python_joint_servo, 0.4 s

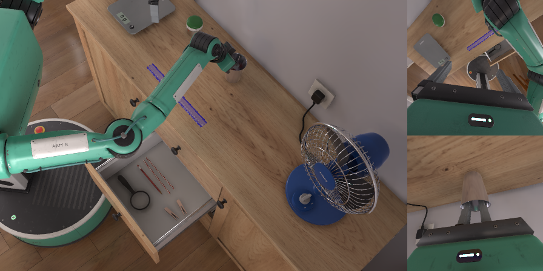R joints 83 -15 -75 48 -123 64 -154, 749 260 559, 48 35 -80, -60 80 -1, 21. L joints 146 41 -118 97 131 -98 49, 507 232 838, 0 0 -100, 0 -100 0, 110. Torso joints 507. Camera 654 -589 1714, 2 44 -90, 99 9 6
right.servo_j([1.449, -0.262, -1.311, 0.838, -2.141, 1.120, -2.681])
right.gripper.move(0.021)
left.servo_j([2.555, 0.708, -2.054, 1.701, 2.293, -1.709, 0.862])
left.gripper.move(0.110)
torso.move(0.507)

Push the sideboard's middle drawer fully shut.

right.servo_j([1.438, -0.054, -1.272, 1.281, -2.152, 1.283, -2.494])
right.gripper.move(0.020)
left.servo_j([2.555, 0.708, -2.053, 1.700, 2.293, -1.710, 0.861])
